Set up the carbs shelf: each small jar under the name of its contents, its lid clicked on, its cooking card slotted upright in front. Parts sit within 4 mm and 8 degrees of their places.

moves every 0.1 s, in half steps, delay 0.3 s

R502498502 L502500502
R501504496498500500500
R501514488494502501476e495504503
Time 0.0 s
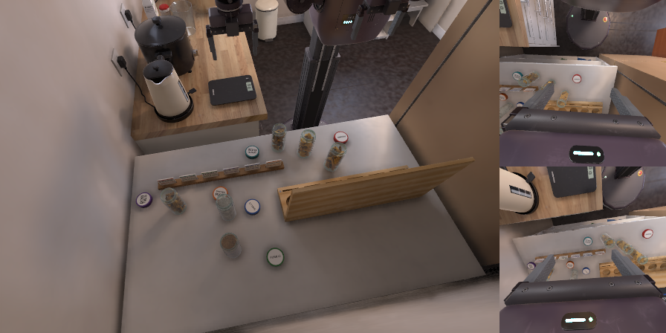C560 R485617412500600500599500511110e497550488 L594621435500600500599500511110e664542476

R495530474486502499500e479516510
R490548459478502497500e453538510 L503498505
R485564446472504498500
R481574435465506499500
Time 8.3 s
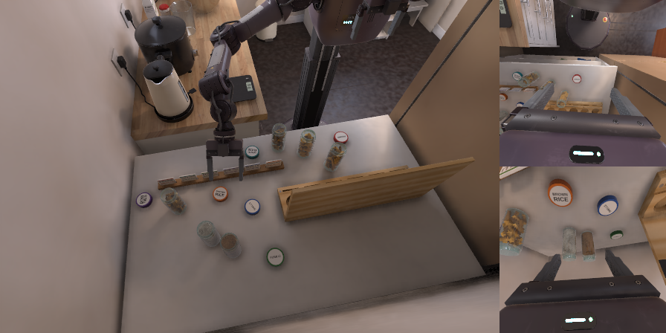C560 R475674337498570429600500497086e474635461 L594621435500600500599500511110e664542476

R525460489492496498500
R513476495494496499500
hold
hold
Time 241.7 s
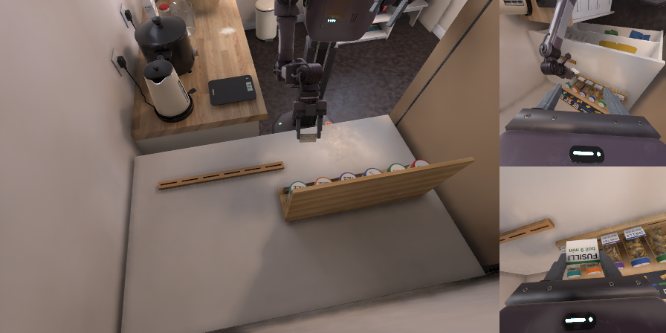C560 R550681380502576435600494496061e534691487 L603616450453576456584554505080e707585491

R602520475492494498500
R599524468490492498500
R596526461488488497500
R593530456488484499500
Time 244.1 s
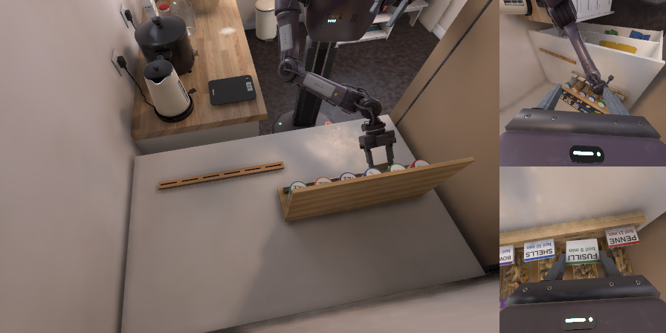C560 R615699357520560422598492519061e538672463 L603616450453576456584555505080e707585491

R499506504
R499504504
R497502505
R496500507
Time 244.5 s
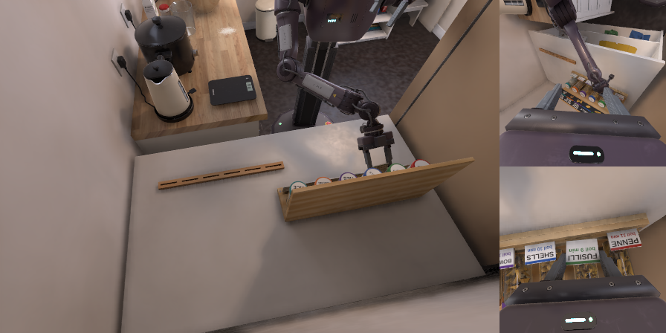C560 R614701357520558421598491519061e537672463 L603616450453576456584554505080e707585491

R494502507502500500500
R494504507505502503500
R495506503514502509500
R498506498522502513500
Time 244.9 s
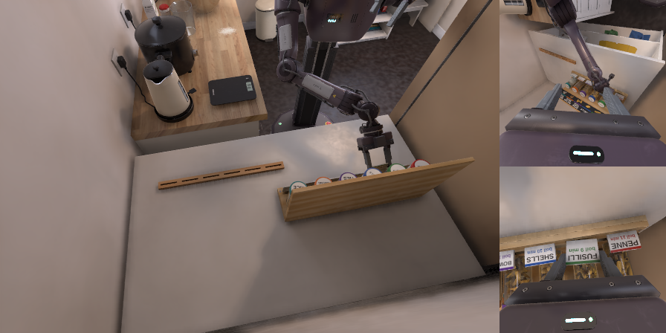C560 R614702358521557420598491519061e536673463 L603616450453576456584555505080e707585491

R501508496524502513500
R501510494522502513500
R500508498512500509500
R502504502503500503500
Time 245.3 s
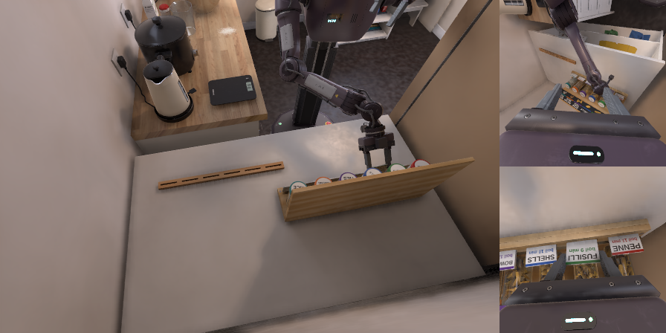C560 R614703357516565426598495518061e541671462 L603616450453576456584554505080e707585491

R500500502
hold
hold
hold
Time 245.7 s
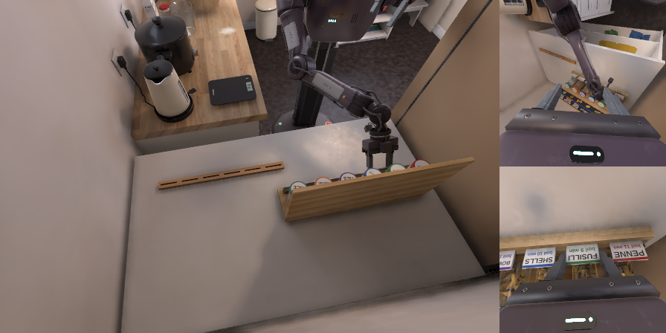C560 R615706356511574433599500517061e547667460 L603616450453576456584554505080e707585491

R500496502500500500514
hold
hold
hold
hold
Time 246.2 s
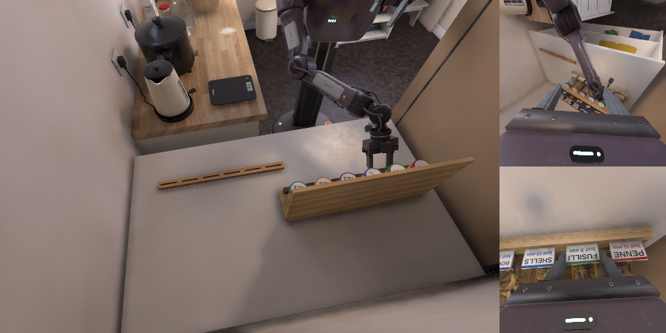C560 R615705356511574433599500517061e548666460 L603616450453576456584555505080e707585491

hold
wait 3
R496492509
R494484517
R488470526
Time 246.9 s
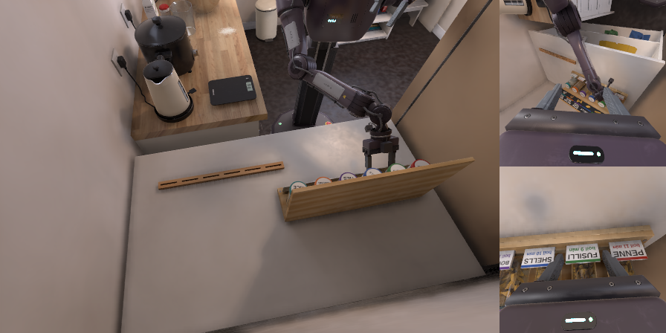C560 R615705356511574433599500517075e548666460 L603616450453576456584554505080e707585491

R482456535
R474444546498502500500
R464434556498504500500
R452430561496506499500
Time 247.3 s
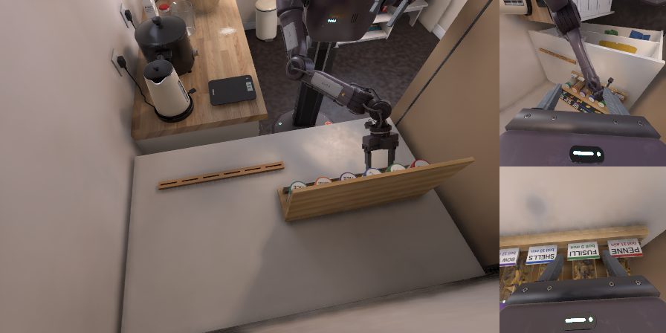C560 R614702359511574433599500517075e545669461 L603616450453576456584555505080e707585491

R446432562494506499500
R441436565492508498500
R439442567492508500500
R444450562492506500500
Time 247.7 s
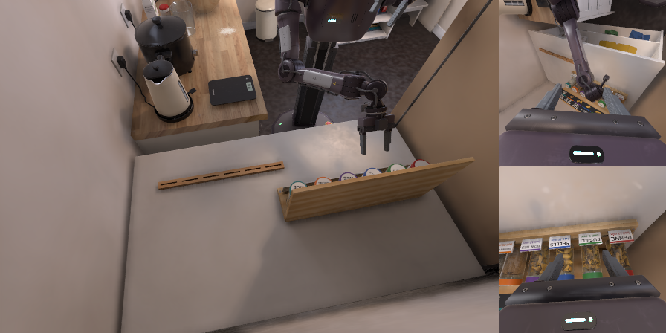C560 R606688371510572431599500514075e537675466 L603616450453576456584555505080e707585491

R454456552494506501500
R468468536496506499500
R479480522
R489492512
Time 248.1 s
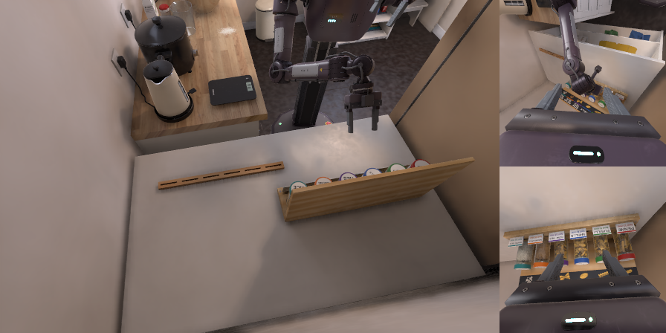C560 R594675384507567426600500509075e528682474 L603616450453576456584555505080e707585491

R497496505498500502500
hold
hold
R508508491
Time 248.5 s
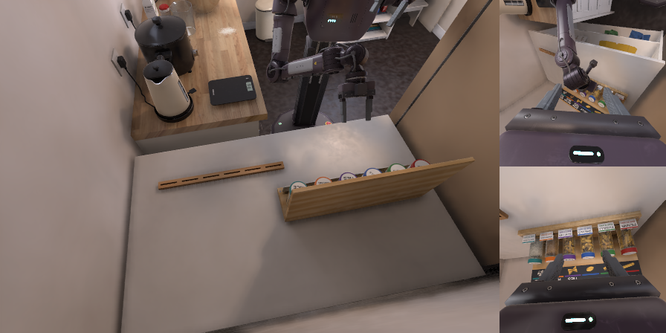C560 R589670390505566425600500507075e527684476 L603616450453576456584555505080e707585491

R519520479502498498500
R534538464502494498500
R549550451502494500500
R557558443502494500500
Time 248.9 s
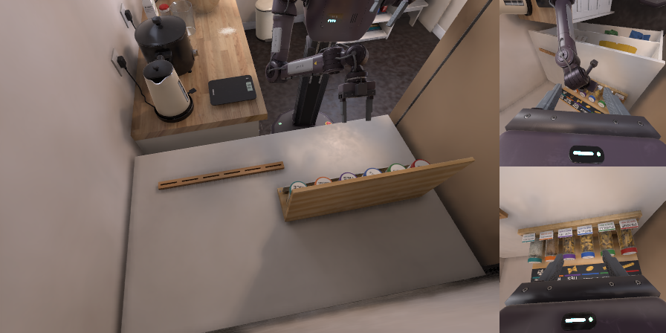C560 R590671389505565424600500507075e525683475 L603616450453576456584554505080e707585491

R558560441502492498500e524466462
R557560445502490498500
R554556450502492500500
R540542464500494500500
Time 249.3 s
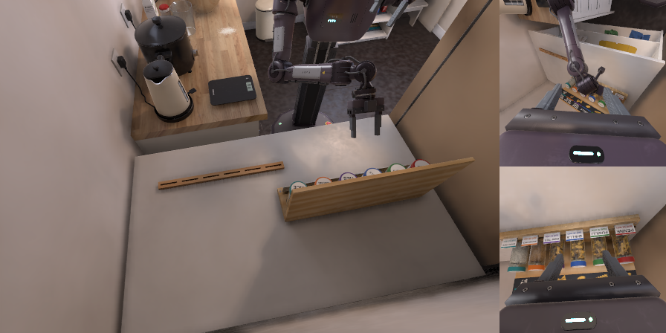C560 R600682378508567426599500511075e529678469 L603616450453576456584554505080e707585491

R527526479
R512512492500498498500
hold
hold
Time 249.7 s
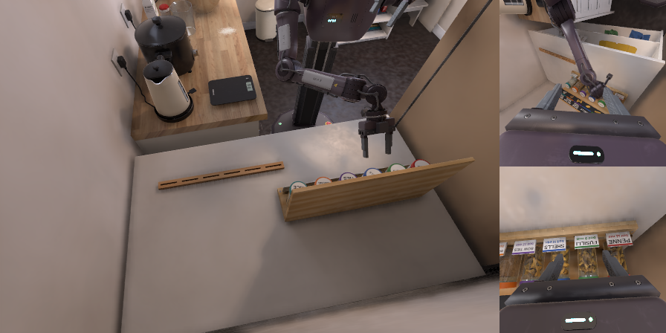C560 R611694367511568428599500516075e536672463 L603616450453576456584555505080e707585491

hold
R500508492498500500500
R502520480496500499500
R506530471
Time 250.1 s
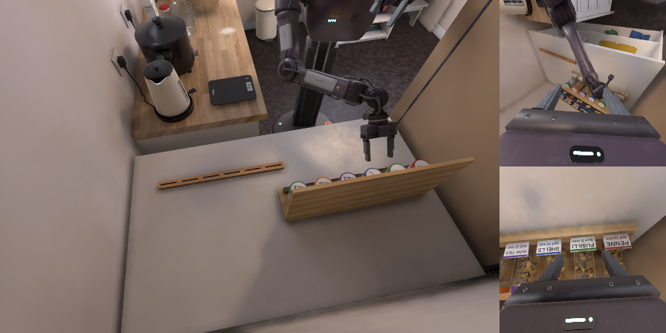C560 R613696366513568428599500517075e538671462 L603616450453576456584554505080e707584491

R506536464498500500500
R504528472
R501514486
R499504496
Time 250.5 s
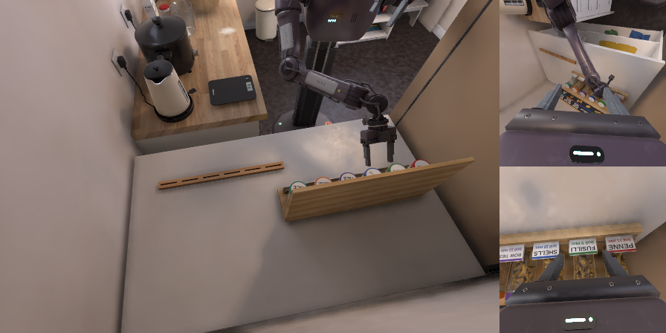C560 R614701361513567427599500517075e539669461 L603616450453576456584554505080e707585491

hold
hold
R498496502498498500482
R498498502
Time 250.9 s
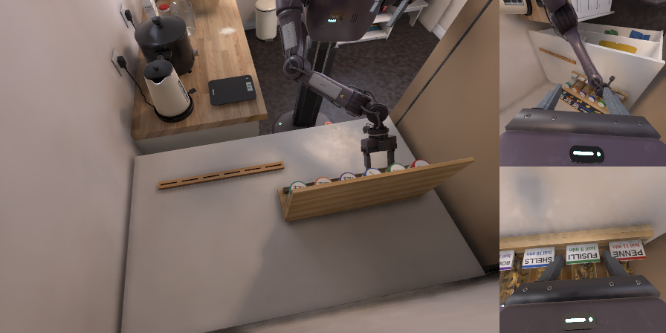C560 R615705356513567427599500517075e543667460 L603616450453576456584555505080e707584491

R497498503500500500500
hold
hold
hold
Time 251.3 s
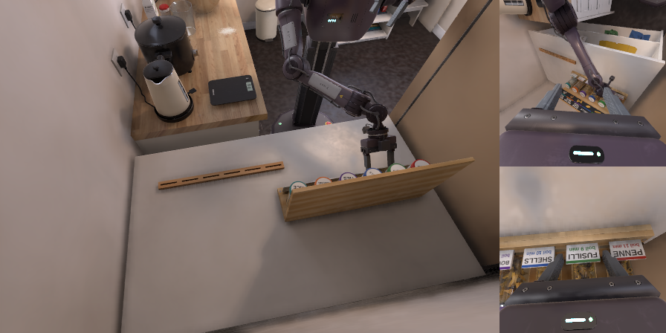C560 R615705356513566426598500518075e542667460 L603616450453576456584554505080e707585491

hold
R497498503500500500495
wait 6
R498498500508502502500
R496498499516502503500
R498498498518500504500
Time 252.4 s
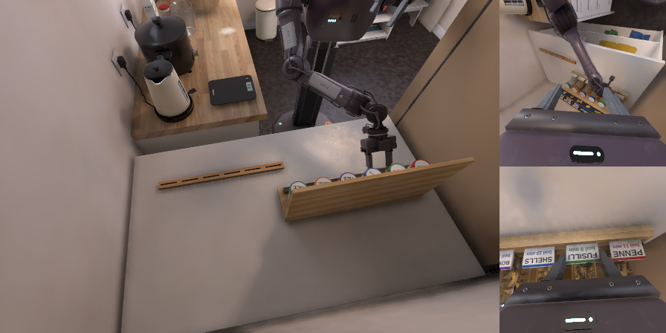C560 R615705356513566426598500518061e542667460 L603616450453576456584555505080e707585491

R498500500516500503500
R500498502510500500500
hold
hold
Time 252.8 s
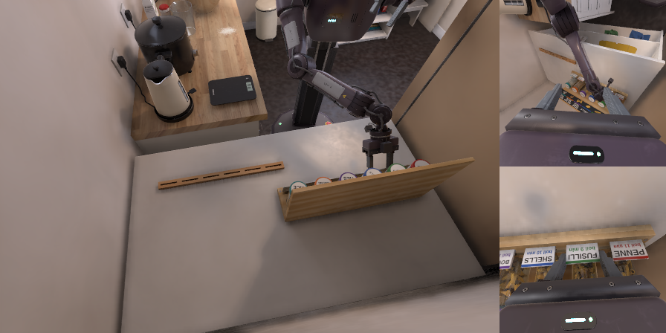C560 R615705356511574434599501517061e547665459 L603616450453576456584554505080e707585491

R497498503498500500514
hold
hold
R498498502
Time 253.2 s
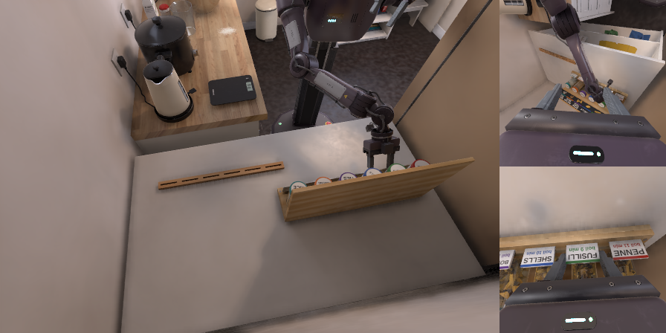C560 R615705356511576436599500517061e549663458 L603616450453576456584554505080e707584491

hold
hold
hold
hold
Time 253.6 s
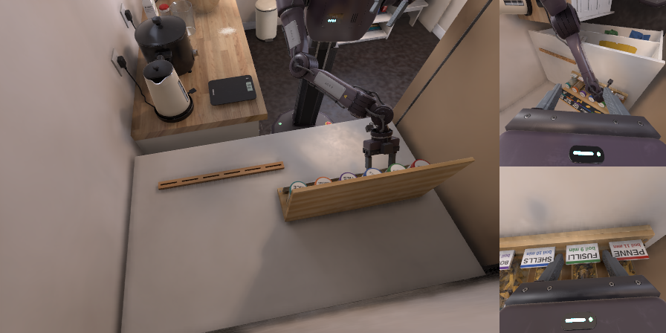C560 R615705356511576436599500517075e549663458 L603616450453576456584554505080e707584491

hold
hold
hold
hold
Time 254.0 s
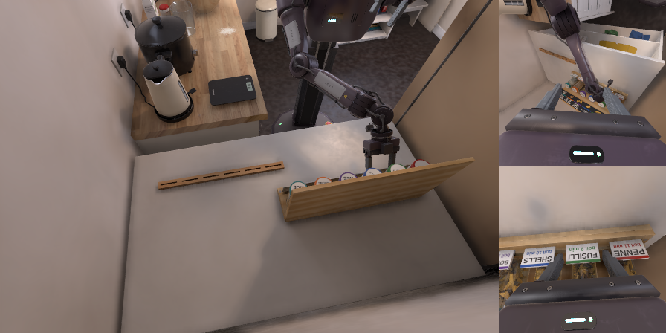C560 R615705355511576436599500517075e549663458 L603616450453576456584555505080e707584491

hold
hold
hold
hold
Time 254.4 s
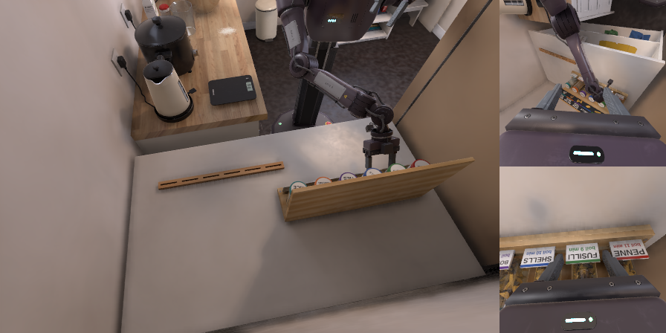C560 R615705355511576436599500517075e549663458 L603616450453576456584555505080e707584491

hold
hold
R496490509
R494482517
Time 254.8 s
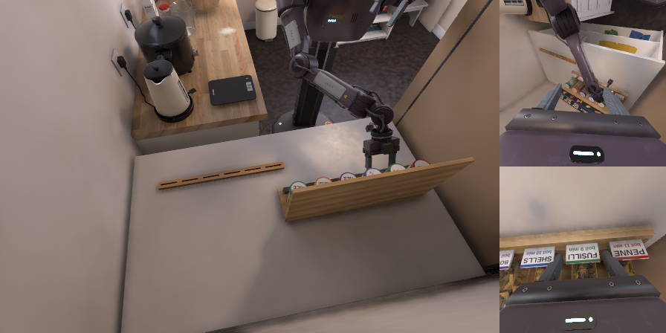C560 R615705355511576436599500517075e549663458 L603616450453576456584555505080e707584491

R488468526
R482452535
R472440545498502500500
R462432553496504499500
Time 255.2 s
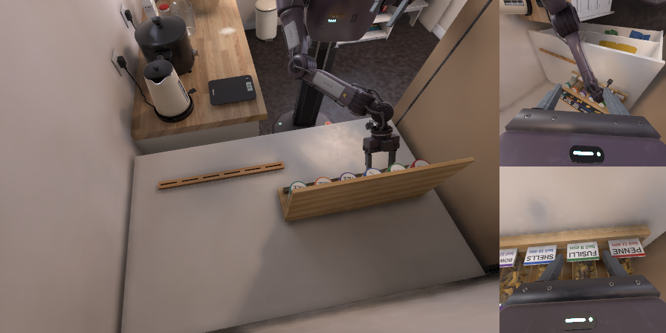C560 R614703358511576436599500517075e548665459 L603616450453576456584555505080e707584491

R451430559494506499500
R442432563494508499500
R437438566492508500500
R437442566490508500500
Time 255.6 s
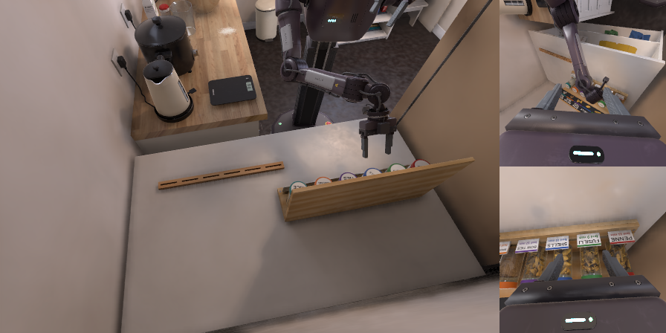C560 R607689368510574434599500515075e541671463 L603616450453576456584555505080e707585491

R440450561490508500500
R448460552492506500500
R463472539494504501500
R477480524
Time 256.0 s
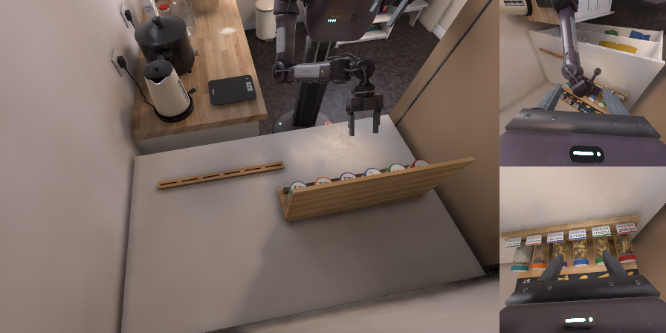C560 R594676382507570428600500509075e532680471 L603616450453576456584555505080e707585491

R487490512498502500500
hold
hold
hold
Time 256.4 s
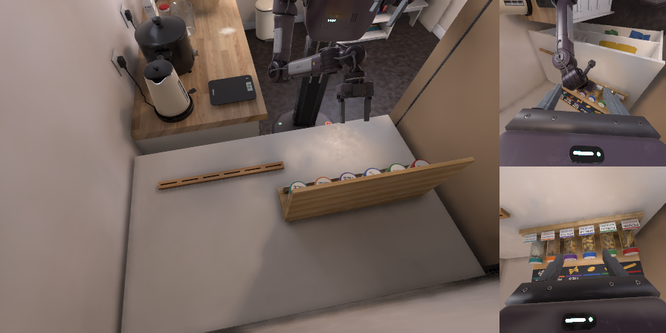C560 R587670389505567426600500507075e528684477 L603616450453576456584555505080e707585491

hold
hold
hold
hold
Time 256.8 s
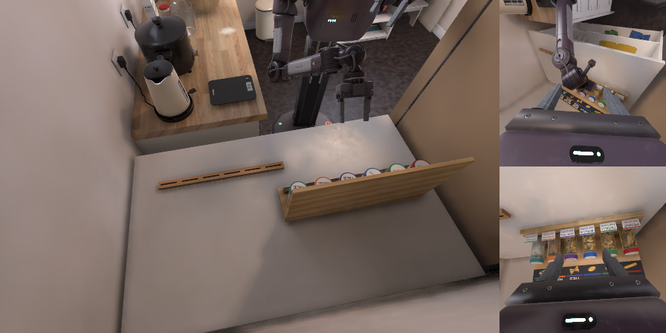C560 R587670389505566425600500506075e528684477 L603616450453576456584555505080e707585491

hold
hold
hold
hold
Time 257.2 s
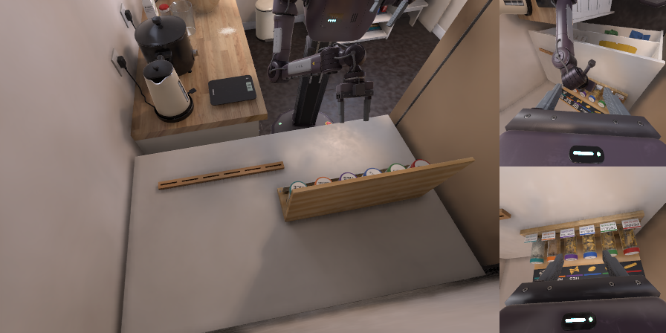C560 R587670389505566425600500506075e528684477 L603616450453576456584554505080e707585491

done
